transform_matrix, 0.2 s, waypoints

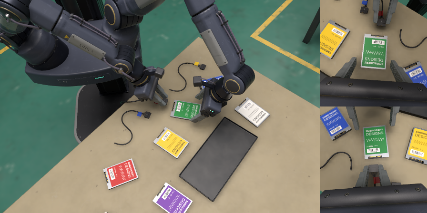R 334 299 37, 16 46 -87, 94 -34 0, 23. L 387 412 38, -16 -47 -87, -95 33 0, 83. Camera 859 308 878, -51 -2 -86, 10 99 -8
right matrix: 0.299 0.940 0.165 0.334 0.822 -0.341 0.457 0.299 0.486 -0.001 -0.874 0.037; gripper: 0.023
left matrix: -0.284 -0.945 -0.159 0.387 -0.820 0.326 -0.471 0.412 0.497 -0.004 -0.868 0.038; gripper: 0.083

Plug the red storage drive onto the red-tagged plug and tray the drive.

right matrix: 0.202 0.973 0.114 0.343 0.850 -0.232 0.474 0.288 0.487 0.001 -0.873 0.087; gripper: 0.001
left matrix: -0.212 -0.970 -0.120 0.404 -0.840 0.244 -0.484 0.380 0.499 -0.002 -0.867 0.068
